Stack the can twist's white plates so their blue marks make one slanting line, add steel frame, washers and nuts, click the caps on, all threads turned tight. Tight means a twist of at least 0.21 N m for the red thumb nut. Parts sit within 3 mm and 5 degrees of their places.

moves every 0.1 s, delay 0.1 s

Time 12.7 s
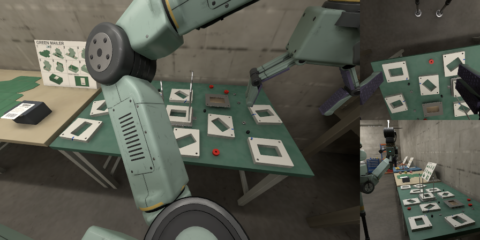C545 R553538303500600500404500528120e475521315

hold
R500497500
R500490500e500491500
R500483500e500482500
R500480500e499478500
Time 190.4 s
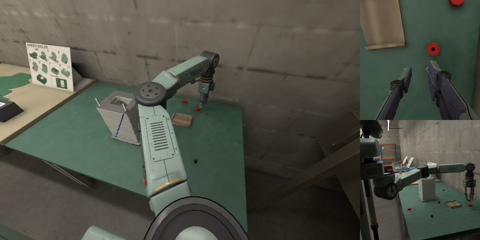C545 R537618406500600499540501592030e479559335

R518526507
R507516503
R501506501
R500502500
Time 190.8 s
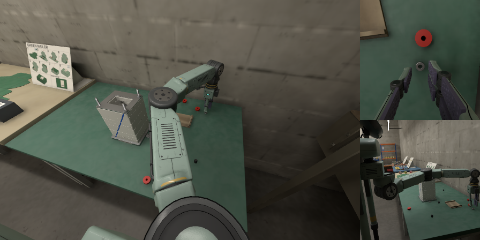C545 R544628408500600500541500591030e487565338

hold
hold
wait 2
R500503500
R500507500
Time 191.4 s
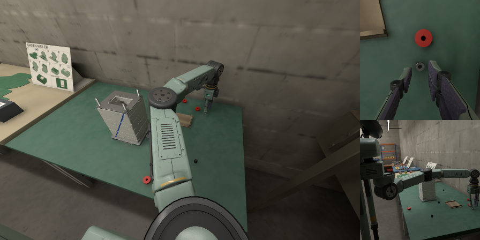C545 R544628408500600500541500591030e487566338

R500513500
R499516500
R499514500
R500509501
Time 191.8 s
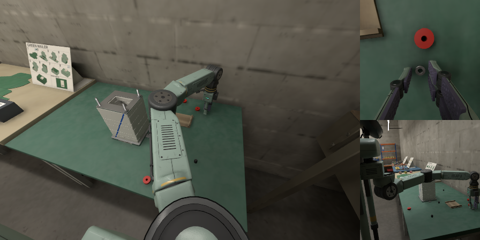C545 R543633408500600500541500591030e487568338

R500505500
hold
R499500500
hold
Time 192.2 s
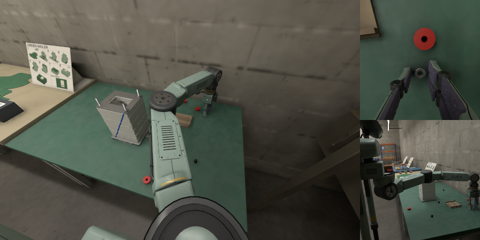C545 R543635408500600500541500591030e487569338

R500500500500500501470
hold
hold
hold
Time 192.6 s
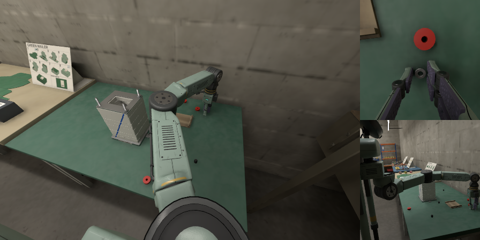C545 R543635408499600500541500591022e487569338

hold
hold
hold
hold
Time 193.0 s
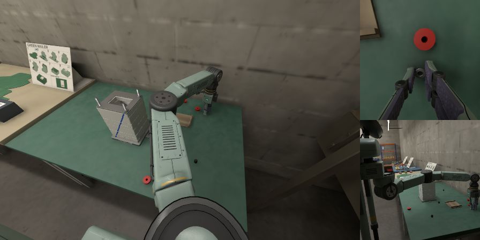C545 R543635408499600500541500591018e487569338

hold
hold
R500496500
R500490500
R497480499
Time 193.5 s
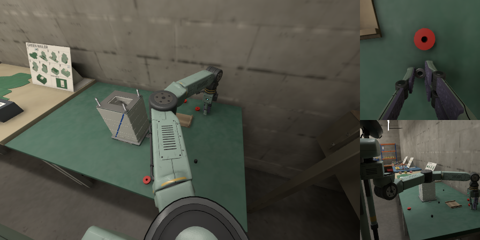C545 R543634408499600500541500591017e487569338

R491471497
R481462493
R472457489
R465455486
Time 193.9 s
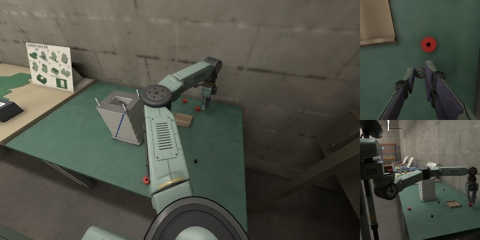C545 R538621406499600501541500591017e483562336

R462453485e468478483
R461453485e471481483
R462453485e474480482
R461453485e477477481
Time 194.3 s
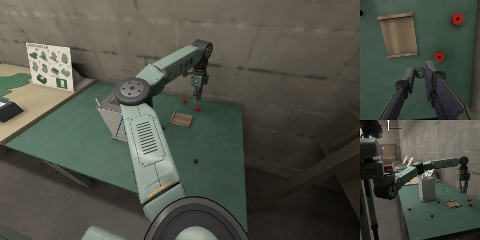C545 R522601400500600501541499591017e469553329

R461454485
R462456485
R461457485
R459462484
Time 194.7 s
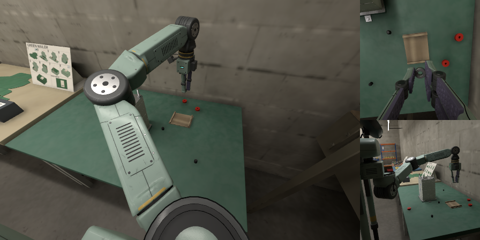C545 R506582394500600501541499591017e460544321

R456468483
R452474482
R450480481
R448487480
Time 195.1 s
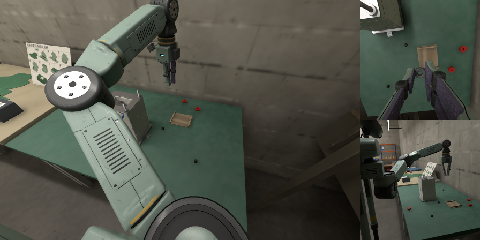C545 R487569387500600501541500591017e451538311

R446493479
R443497478
R442499478
R443500478
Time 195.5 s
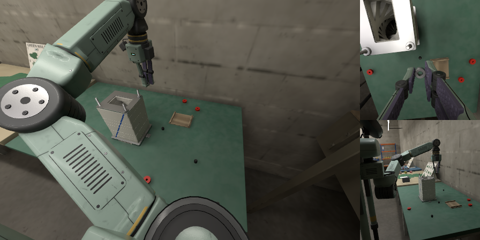C545 R463566378500600501541500591017e440537298

R442501478
R441501478
R443500478
R445500479e488507480
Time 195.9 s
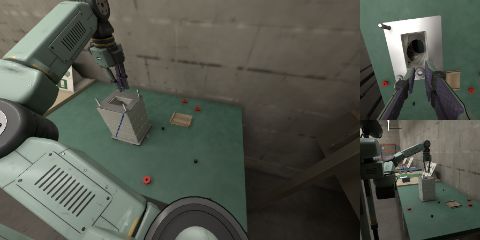C545 R439566368500600500541500591017e432539286

R449500480
R463501486
R477500491
R490500496
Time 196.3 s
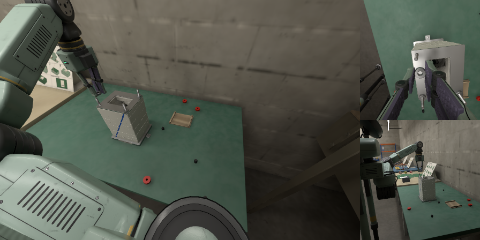C545 R420566361500600500541500591017e428541279

R497500499
hold
hold
R499501501
R497503502
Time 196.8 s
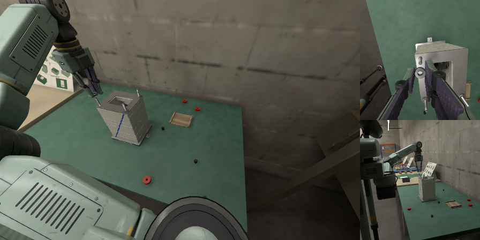C545 R418566360500600500541500591017e427541278

R495506503
R494508503
R496510502
R499511501
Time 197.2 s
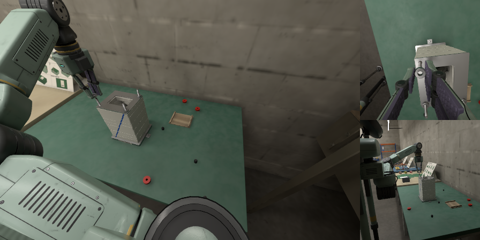C545 R416569362500600500541500591017e427542279

R500513500
R500516500
R500519500e496505494
R500519500e498499493
